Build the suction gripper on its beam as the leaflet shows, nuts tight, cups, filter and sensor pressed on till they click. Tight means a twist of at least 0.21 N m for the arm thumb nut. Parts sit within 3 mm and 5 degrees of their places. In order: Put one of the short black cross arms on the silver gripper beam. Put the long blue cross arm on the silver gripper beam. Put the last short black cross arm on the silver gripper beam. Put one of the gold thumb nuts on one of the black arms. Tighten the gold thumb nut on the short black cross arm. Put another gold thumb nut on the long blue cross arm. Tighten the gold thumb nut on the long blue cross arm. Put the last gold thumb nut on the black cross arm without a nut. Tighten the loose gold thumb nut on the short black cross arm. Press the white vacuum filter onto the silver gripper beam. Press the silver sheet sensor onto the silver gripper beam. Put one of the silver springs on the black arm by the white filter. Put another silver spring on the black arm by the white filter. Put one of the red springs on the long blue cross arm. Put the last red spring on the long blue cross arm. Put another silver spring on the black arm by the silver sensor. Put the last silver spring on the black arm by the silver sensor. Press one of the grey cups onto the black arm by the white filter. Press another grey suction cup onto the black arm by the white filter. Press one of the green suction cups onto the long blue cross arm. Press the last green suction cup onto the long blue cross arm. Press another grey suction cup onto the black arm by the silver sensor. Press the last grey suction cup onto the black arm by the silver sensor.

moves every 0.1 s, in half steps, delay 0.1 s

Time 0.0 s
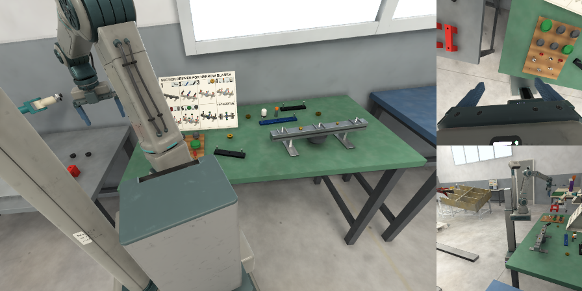C538 R385589409500600500593500536110e447502353

hold
B500500502
B500500507
B500500516
B500500525
B500500533
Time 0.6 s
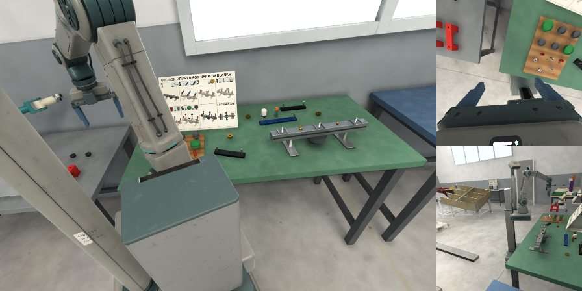C538 R384589407500600500593500537110e446502352

B500500539
R498500499 B500500545
B500500551
B500500557
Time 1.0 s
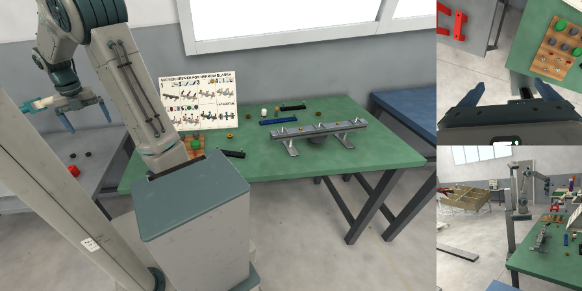C538 R375589397500600500588500547110e443502350

R501500498 B500500563
B500500568
B500500573
B500500577
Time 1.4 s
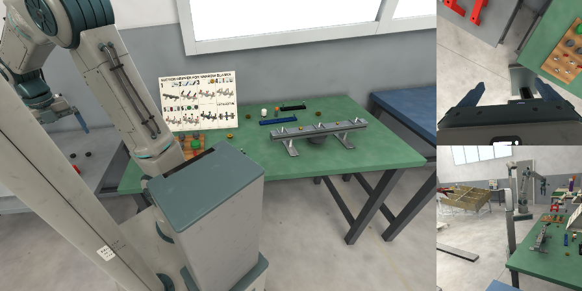C538 R363589379500600500578500563110e438502345

B500500580
B500500582
B500500584
B500500586
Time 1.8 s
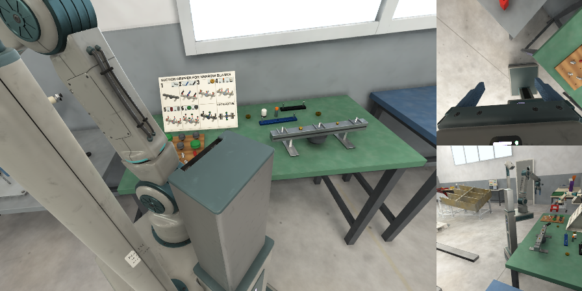C538 R352589353500600500561500579110e434502338

B500500586
B500500585
B500500583
B500500582
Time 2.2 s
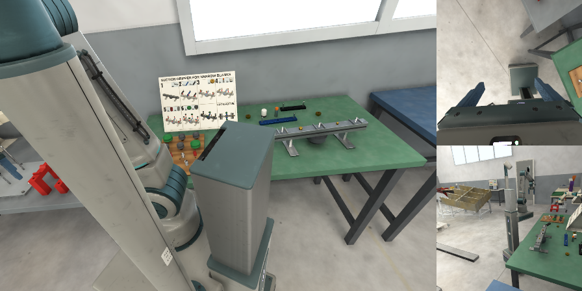C538 R348589327500600500542500591110e431502329

B500500579
B500500576
B500500572
B500500567
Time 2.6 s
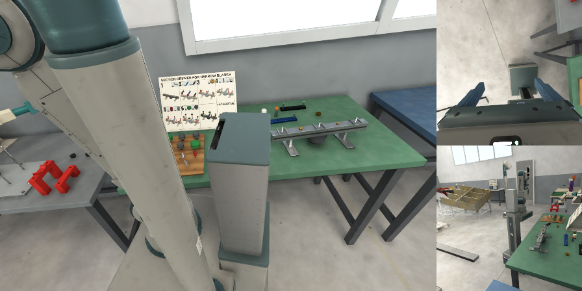C538 R351589295500600500516500599110e431502320

B500500562
B500500556
B500500549
B500500542
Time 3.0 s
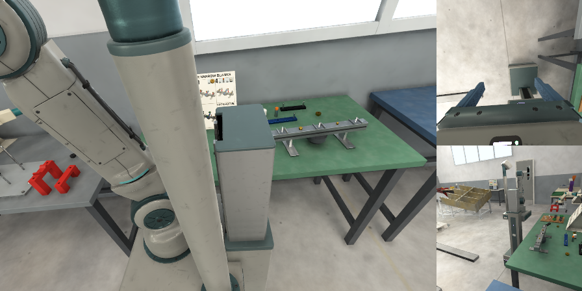C538 R359589274500600500497500600110e432502313

B500500536
R499500502 B500500529
B500500521
B500500513
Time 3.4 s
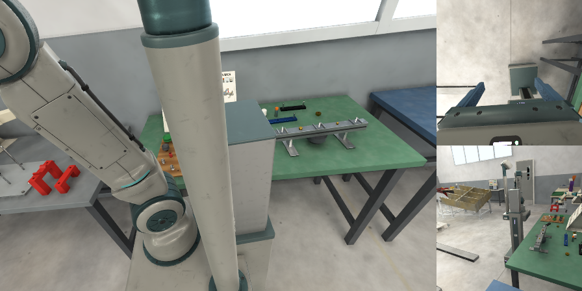C538 R365589262500600500486500599110e433502310

R499500502
B496500501
B487500499
R502498501 B477500499
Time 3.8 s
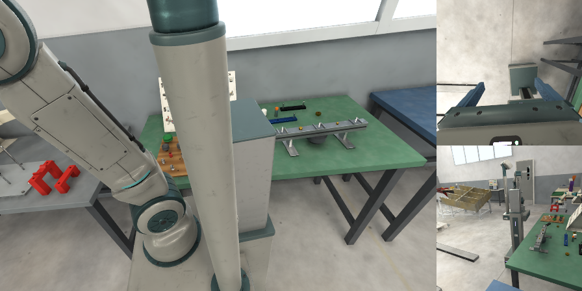C538 R366589260501600500484500599110e434502309

B467500500
B459500500
B451500501
B444500501
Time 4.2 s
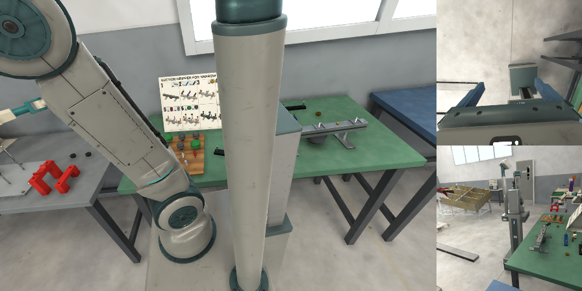C538 R377589262501600500484500599110e447502311

B439500501
B435500501
B432500501
B431500501
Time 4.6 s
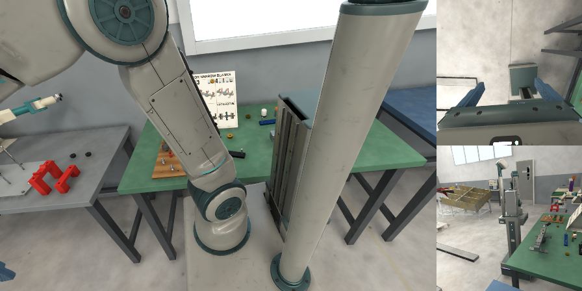C538 R405589266501600500484500599110e472502315

B432500501
B433500501
B437500501
B442500501
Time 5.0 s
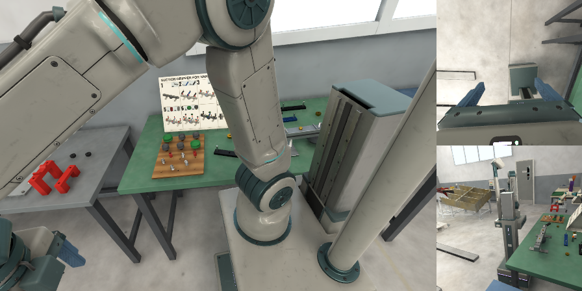C538 R431589270500600500483500599110e502502320

B448500500
B454500500
B463500500
B472500501
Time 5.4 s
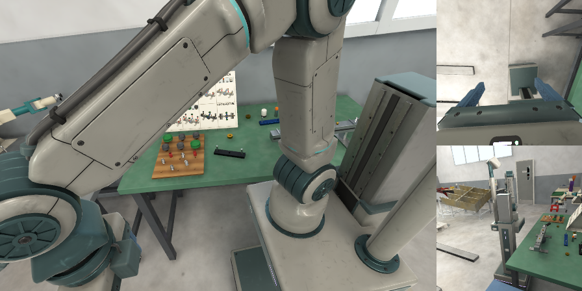C538 R458589275500600500483500599110e524502324

B482500500
B492500500
B498500496
B500500487
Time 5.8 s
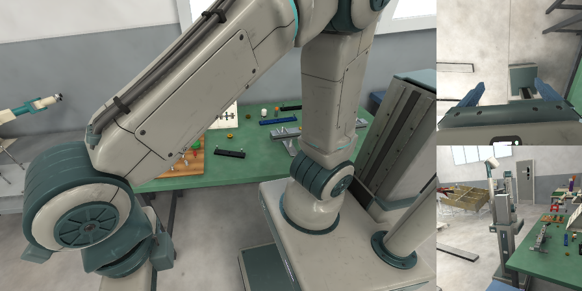C538 R466589276500600500483500599110e533502325

B500500475
B500500464
R499500502 B500500455
R499500502 B500500446
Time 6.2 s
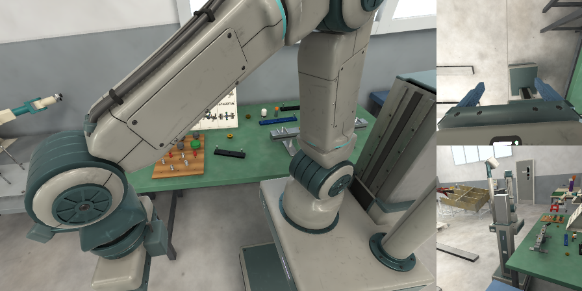C538 R462589282500600500489500599110e532502327

B500500439
R499500502 B500500432
R499500502 B500500427
B500500422
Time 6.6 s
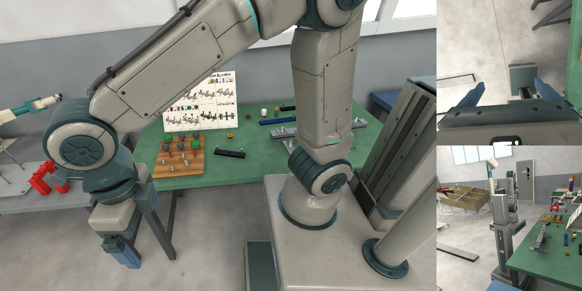C538 R454589302500600500507500600110e531502334

B500500420
B500500418
B500500419
B500500421
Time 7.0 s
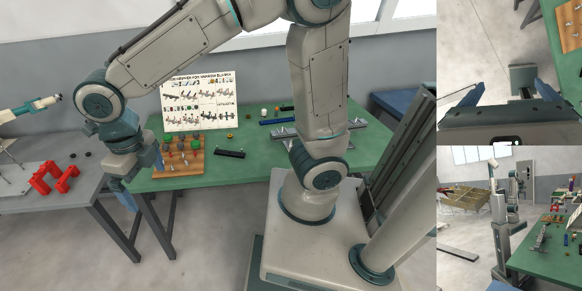C538 R448589329500600500530500595110e530502342

B500500424
B500500429
B500500435
B500500443
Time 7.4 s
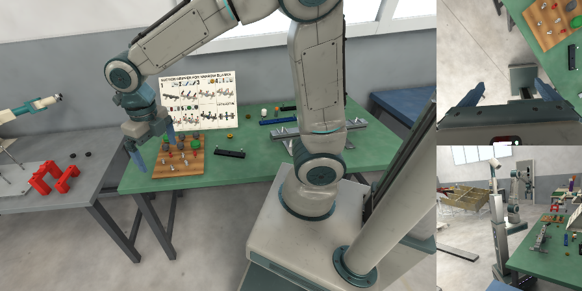C538 R449589356500600500551500586110e532502350

B500500451
B500500461
B500500471
R499500497 B500500482
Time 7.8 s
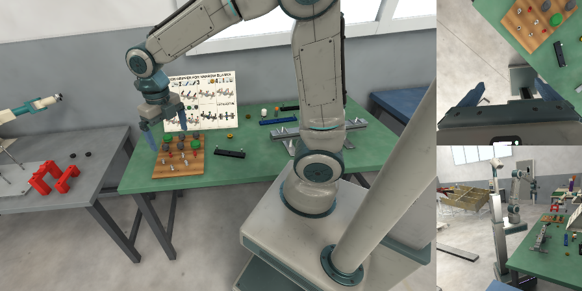C538 R453589374500600500563500577110e534502355

B500500492
hold
hold
R507508513500500500460 B500500500
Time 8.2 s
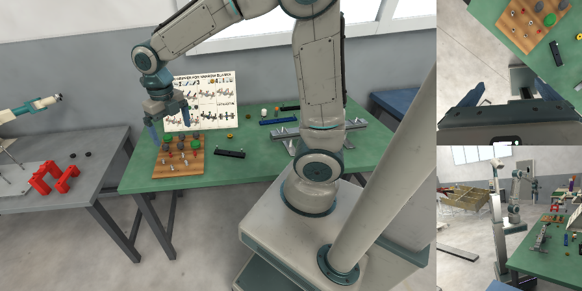C538 R454589378500600500566500575110e534502357

R515520528500498500460
R526534547500496500460
R537546561500492500464
R544556573500488500500
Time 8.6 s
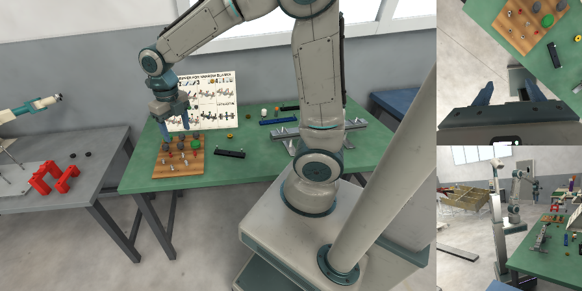C538 R457593383500600500565500576070e534502358

R547560581500484500500
R547562584500482500500
R547562584502482501500
R548566582502482501500
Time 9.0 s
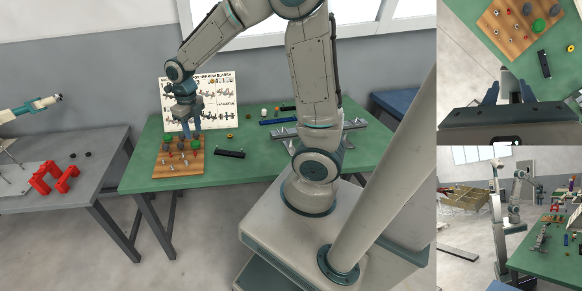C538 R465604398500600499557500582044e533503363

R548568582500480500500
R546570579500480500500
R543572575502482501500
R541578570503482499500
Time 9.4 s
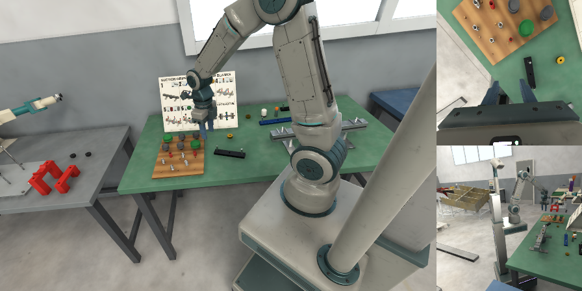C538 R476619416500600499545501589044e528506373

R538580566501484498500
R528576552500488500500
R519568534502492501500
R512552517502494501500
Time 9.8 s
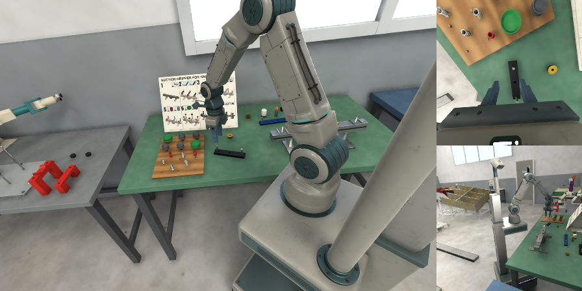C538 R485638431500600499533501594044e523513387

R505536507
R501520503
hold
hold
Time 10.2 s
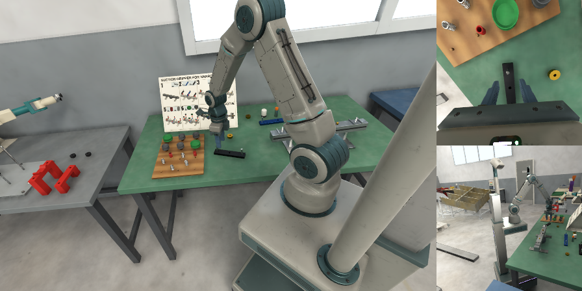C538 R486646434500600500530500595044e520517393

hold
hold
R503508499
R504520496
R504534496
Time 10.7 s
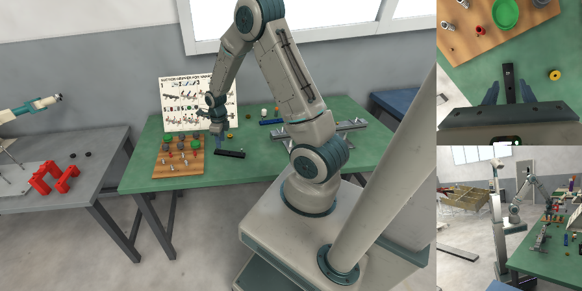C538 R486647434500600500530500595044e520517393

R504542497
R503544499
R500540500
R500530500
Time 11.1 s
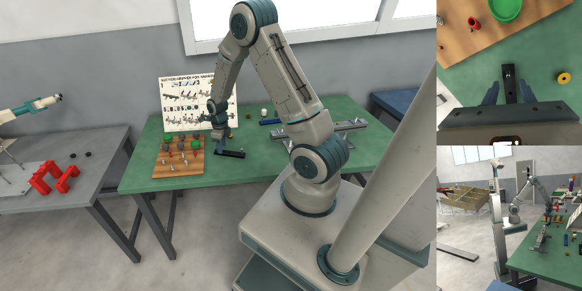C538 R487655433500600500530500595044e517522397

R500522500
R500512500
hold
hold
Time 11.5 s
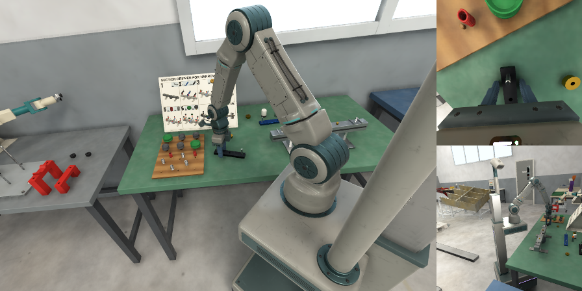C538 R487661433500600500530500595044e514525400

hold
R500500500500500500460
R500500500500500500460
R500500500500500500460
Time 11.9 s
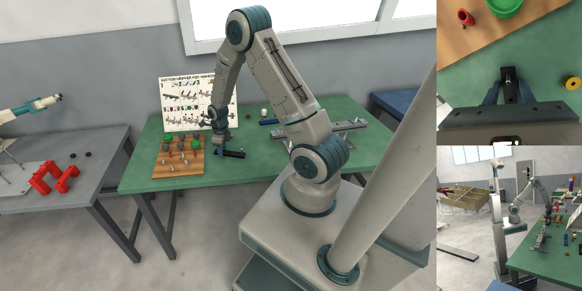C538 R487661433500600500530500595030e514525400

R500500500500500500490
R500500500500500500490
R500500500500500500490
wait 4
R502480501
R506458501
R522442504500510500500
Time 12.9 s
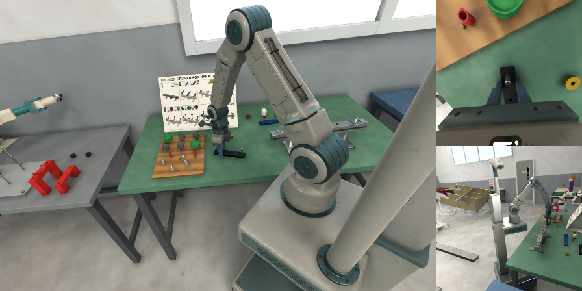C538 R487660433500600500530500595029e515524399

R542434510500524500500
R566434515500538500500
R585438518500548500500
R595448521498556499500
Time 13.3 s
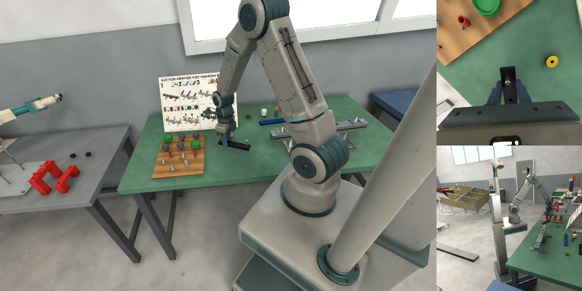C538 R494648434500600500541500591029e524515392

R598456522498560499500
R599462521500562500500
R601464521501564498500
R603466522499562497500
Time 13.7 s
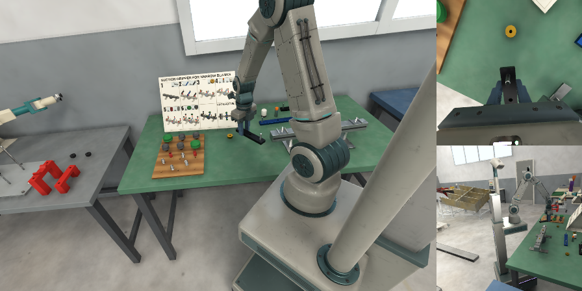C538 R514637439499600500576501566029e535509386

R600468523498558499500
R592472521500546500500
R580480518500536500500
R559494512500524500500
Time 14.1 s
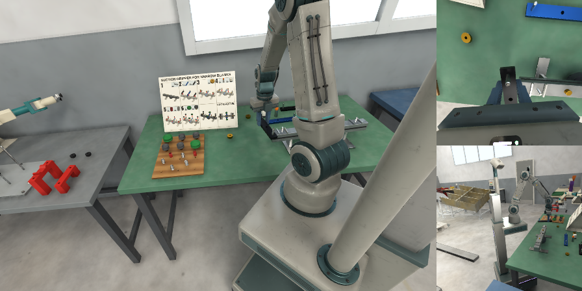C538 R536630443500600500597500526029e542506383

R537506507501514498500
R518508504499506497500
hold
hold
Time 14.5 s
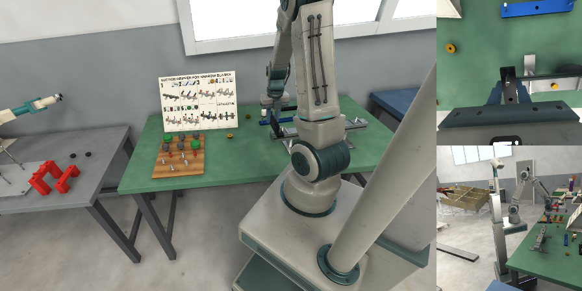C538 R547629446500600500599500510029e544507385

hold
hold
R502498501
R506498501
R511498501
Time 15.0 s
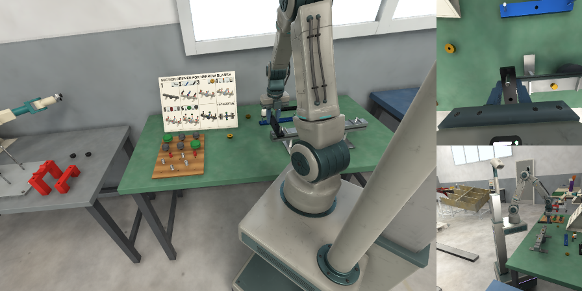C538 R547629446500600500599500511029e544507385

R513500502
R513500502
R511500501
R511498501
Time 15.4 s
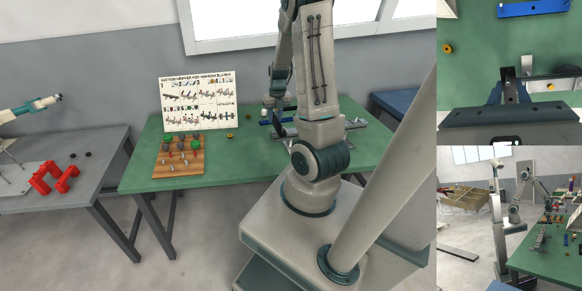C538 R550630446500600500599500510029e544507386

R511500501
R513500502
R513500502
R511498501
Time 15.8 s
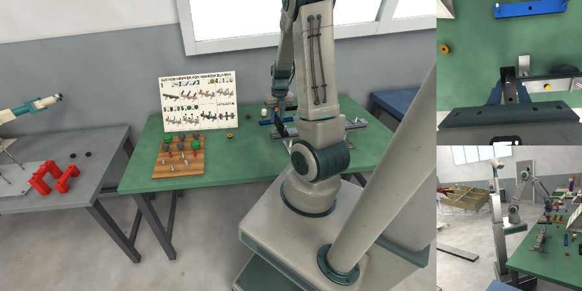C538 R552630447500600500599500510029e545507386

R511498501
R511500501
R513500502
R511502501
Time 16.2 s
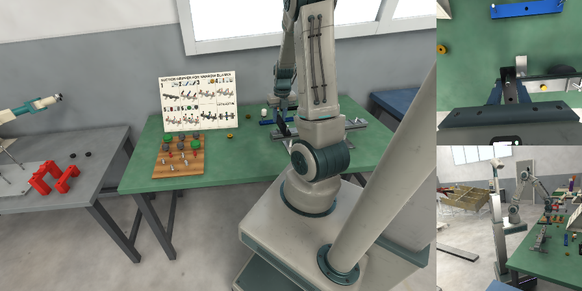C538 R555630447500600500599500511029e546507387

R504506500
R500510500
R500510500
R500510500
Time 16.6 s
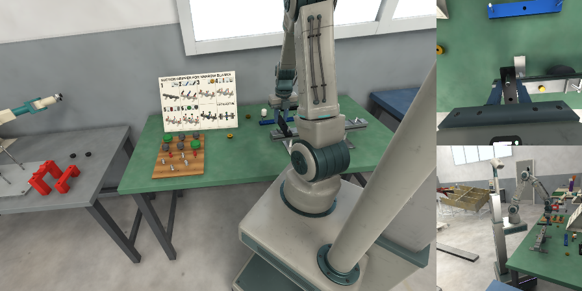C538 R556631447500600500599500511029e546508388

R500510500
R500510500
R500510500
R500510500
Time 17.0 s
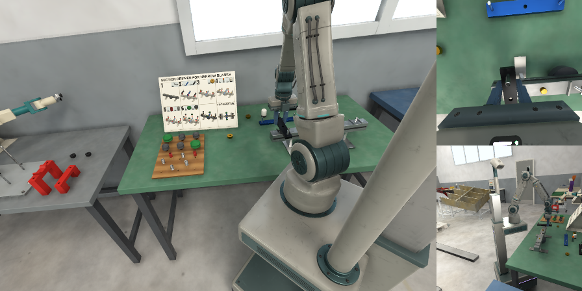C538 R556633447500600500599500510029e546509390

R500510500
R500510500
R500510500
R500512500
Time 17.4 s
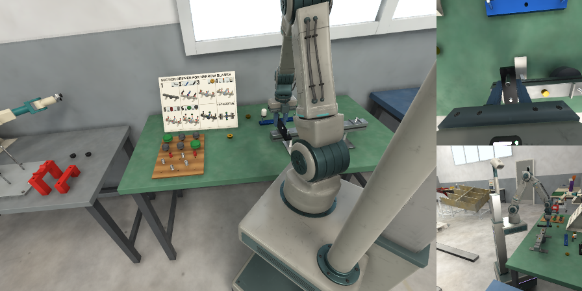C538 R556636447500600500599500511029e546510392

R500512500
R500510500
R500514500
R500498500500500500500
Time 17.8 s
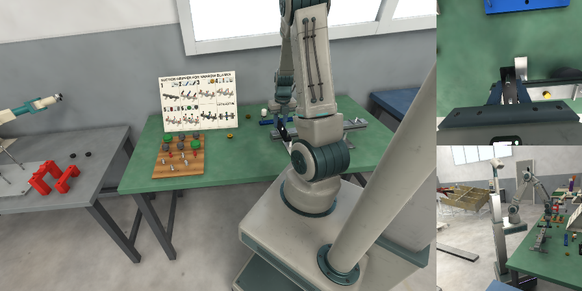C538 R556638447500600499599500510029e545510393

R500496500
hold
R500500500500500500500
hold
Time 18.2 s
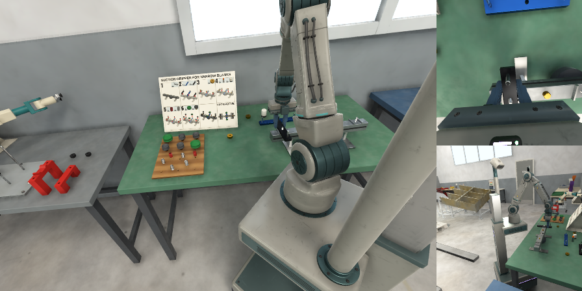C538 R556638447500600499599500510029e545511393

hold
R500498500500500500515
R500498500502500501500
hold
hold
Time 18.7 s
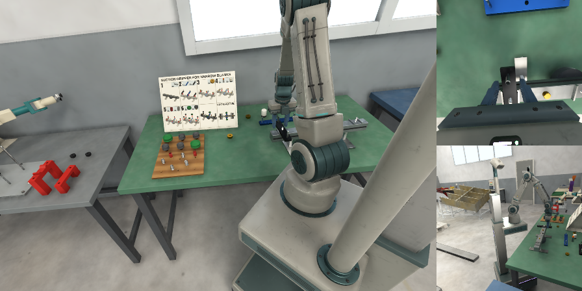C538 R556638447500600500599500510044e546510393

R498484499
R500462500
R503444504500506500500
R506438510500514500500
